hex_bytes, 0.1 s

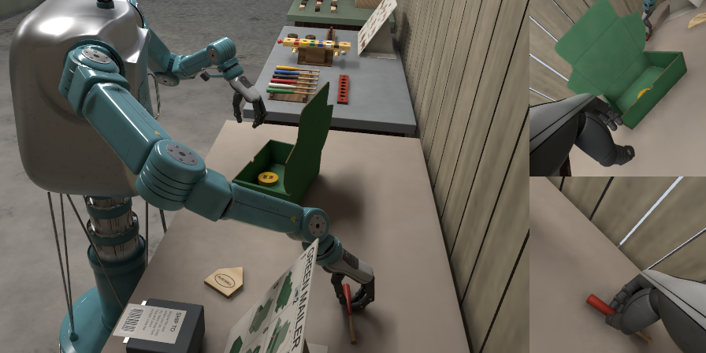R 201 759 729, 0 100 0, 99 0 -16, 8, tips 15 34 124, 20 56 125, 5 58 125. L -35 646 1351, -1 100 1, -87 -1 48, 40, tips 15 -19 124, 21 -75 126, 4 -74 125. Base. Camera 777, 1 53 85, 100 -3 0

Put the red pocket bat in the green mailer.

8017FE76A800800800FFF800800800800800800800800800800800800800800800960800800800800800800800800800800800800
